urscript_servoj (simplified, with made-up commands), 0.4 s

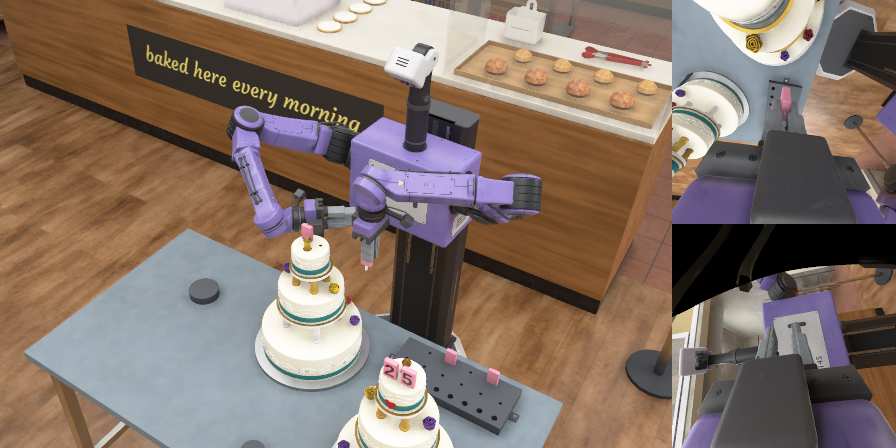R joints 119 45 55 112 47 -88 5, 327 -21 1070, -66 75 0, 0 0 -100, 22. L joints 140 34 66 103 -15 -109 8, 430 108 1075, 0 0 -100, -100 -5 0, 11. Torso joints 665. Base. Camera 1544 808 2202, -64 -46 -62, -59 81 1
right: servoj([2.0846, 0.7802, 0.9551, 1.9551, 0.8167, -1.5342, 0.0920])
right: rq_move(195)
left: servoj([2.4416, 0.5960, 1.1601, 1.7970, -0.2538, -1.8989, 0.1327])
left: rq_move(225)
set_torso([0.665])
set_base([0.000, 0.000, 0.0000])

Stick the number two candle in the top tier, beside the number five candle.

right: servoj([2.0865, 0.7812, 0.9557, 1.9556, 0.8173, -1.5339, 0.0942])
left: servoj([2.4755, 0.2829, 1.1897, 1.3447, 0.0045, -2.1174, 0.1558])
left: rq_move(255)
set_torso([0.664])
